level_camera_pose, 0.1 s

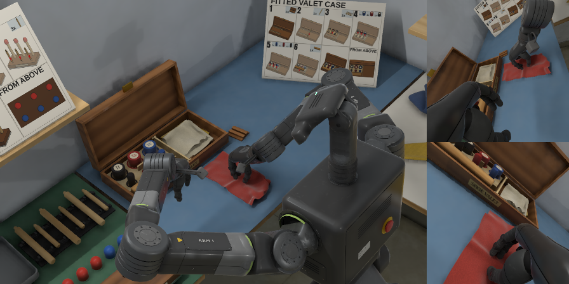R 15 1479 1383, -1 100 2, -70 -2 71, 18, tips 15 27 125, 24 58 126, 6 62 125, -10 40 66, -22 39 60. L -150 1313 1185, 0 100 0, -19 0 -98, 43, tips 15 -18 124, 24 -76 125, 6 -76 125, -10 -40 66, -21 -40 59. Base. Camera 1496, -3 69 72, 100 5 0
R504870596499600502430498571018t500500500i500500500m500500500r500500500l500500500 L462828546500600500481500402043t500500500i500500500m500500500r500500500l500500500 B500500500

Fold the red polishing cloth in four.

R504870596499600502430498571007t500506500i499493499m500495500 Lt500500499i499500499
